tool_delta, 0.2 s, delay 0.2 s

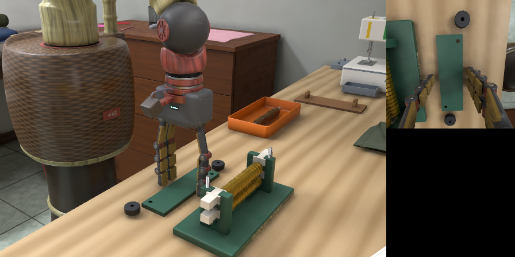R -14 358 620, 0 100 0, -81 0 59, 68. Camera 383, 0 38 93, 100 -1 0

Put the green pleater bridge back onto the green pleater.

R500500503500500501474
